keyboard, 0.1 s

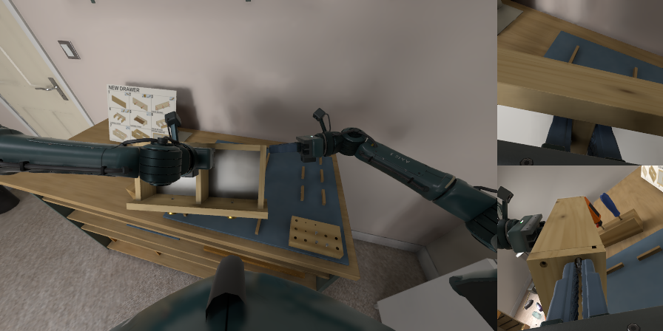R 72 291 393, -99 14 3, 9 46 88, 6. L -131 306 387, 8 56 83, 100 -1 -8, 14. Base. Head -5 42. Camera 550, 0 67 74, 100 0 0

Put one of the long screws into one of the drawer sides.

R> k4 x6 L> x14
